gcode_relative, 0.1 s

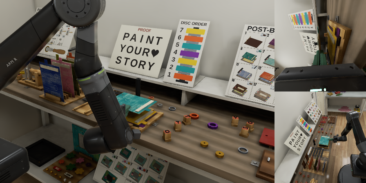R 472 -299 63, 99 17 0, 0 0 -100, 1. Base. Camera -243 -716 462, 82 43 -37, 47 -88 2

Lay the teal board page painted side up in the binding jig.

G91 G1 X-0.2 Y-0.2 Z-1.3 A0.0 B0.0 C0.0 S0.0
